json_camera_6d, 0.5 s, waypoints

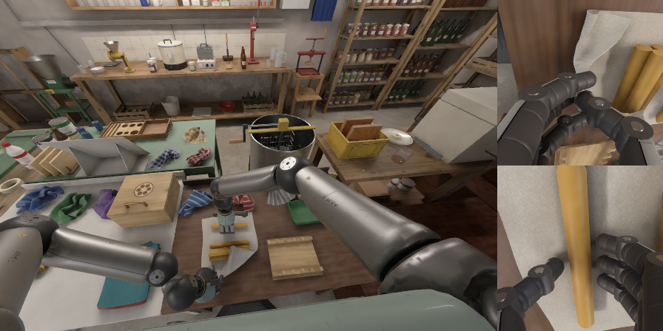R -98 294 818, 0 69 72, 3 72 -69, 32, tips 0 -25 145, 23 24 147, 0 24 147, -23 24 147. L -126 431 623, 18 47 86, -16 -85 50, 0, tips 0 5 145, 23 5 144, 0 -10 150, -23 5 144. Base. Camera 817, 0 -69 -73
{"right": {"position": [-0.098, 0.294, 0.818], "rotation": [1.000, -0.023, 0.016, 0.028, 0.719, -0.694], "gripper": 0.032, "thumb": [0.000, -0.025, 0.145], "index": [0.023, 0.024, 0.147], "middle": [0.000, 0.024, 0.147], "ring": [-0.023, 0.024, 0.147]}, "left": {"position": [-0.126, 0.431, 0.623], "rotation": [-0.970, 0.230, 0.081, -0.160, -0.853, 0.498], "gripper": 0.000, "thumb": [0.000, 0.005, 0.145], "index": [0.023, 0.005, 0.144], "middle": [0.000, -0.010, 0.150], "ring": [-0.023, 0.005, 0.144]}, "base": [0.000, 0.000, 0.000]}

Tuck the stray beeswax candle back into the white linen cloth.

{"right": {"position": [-0.098, 0.294, 0.818], "rotation": [1.000, -0.023, 0.015, 0.027, 0.719, -0.694], "gripper": 0.016, "thumb": [0.000, -0.017, 0.145], "index": [0.023, 0.015, 0.147], "middle": [0.000, 0.015, 0.147], "ring": [-0.023, 0.015, 0.147]}, "left": {"position": [-0.126, 0.431, 0.623], "rotation": [-0.970, 0.230, 0.081, -0.160, -0.853, 0.497], "gripper": 0.000, "thumb": [0.000, -0.007, 0.139], "index": [0.023, 0.006, 0.144], "middle": [0.000, 0.005, 0.143], "ring": [-0.023, 0.005, 0.144]}, "base": [0.000, 0.000, 0.000]}
